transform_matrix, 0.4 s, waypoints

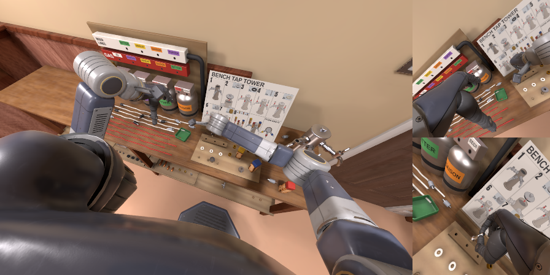R 509 131 906, 1 0 -100, 97 23 1, 0, tips 17 36 106, 19 54 108, 6 44 65, -10 41 58, -22 41 53. L 382 297 1130, 0 0 -100, -100 0 0, 96, tips 15 12 123, 21 -106 124, 4 -106 125, -13 -107 122, -28 -104 102. Base. Camera 99 26 1508, 50 18 -85, 33 -94 0
right matrix: -0.234 0.972 0.007 0.509 0.972 0.234 0.003 0.131 0.001 0.008 -1.000 0.906; gripper: 0.000; thumb: 0.017 0.036 0.106; index: 0.019 0.054 0.108; middle: 0.006 0.044 0.065; ring: -0.010 0.041 0.058; little: -0.022 0.041 0.053
left matrix: 0.000 -1.000 -0.002 0.382 -1.000 0.000 -0.003 0.297 0.003 0.002 -1.000 1.130; gripper: 0.096; thumb: 0.015 0.012 0.123; index: 0.021 -0.106 0.124; middle: 0.004 -0.106 0.125; ring: -0.013 -0.107 0.122; little: -0.028 -0.104 0.102
base: 0.000 0.000 0.000

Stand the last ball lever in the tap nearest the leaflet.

right matrix: -0.406 0.914 0.002 0.513 0.914 0.406 0.002 0.021 0.001 0.003 -1.000 0.967; thumb: 0.018 0.042 0.103; index: 0.020 0.047 0.104; middle: 0.006 0.044 0.063; ring: -0.010 0.041 0.056; little: -0.022 0.042 0.050
left matrix: 0.000 -1.000 -0.002 0.382 -1.000 0.000 0.000 0.296 0.000 0.002 -1.000 1.130
